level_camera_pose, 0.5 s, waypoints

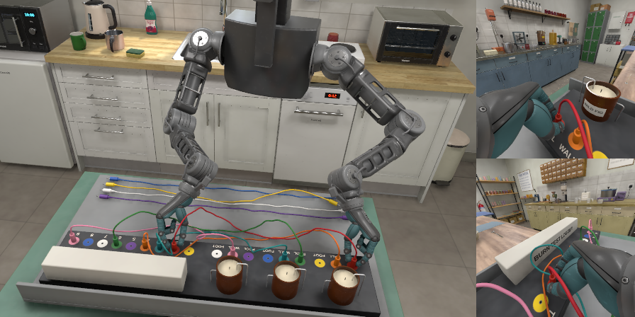R -152 822 727, 15 79 -60, -97 0 -25, 8, tips 15 30 125, 15 63 125, 7 43 70, -10 40 65. L 343 827 683, -30 84 -46, -81 3 59, 4, tips 18 -34 123, 16 -61 125, 7 -45 63, -11 -43 56. Base. Camera 899, 2 59 81, 100 -3 0
R462706432515579440403500475008t500500500i500500500m500500500r500500500 L586707421470584454419503559004t500500500i500500500m500500500r500500500 B500500500

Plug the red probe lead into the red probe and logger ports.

R462699434515579441403500475010t500499500i500502500m499500505 L586700422471585456419503559003t500501500i500502499
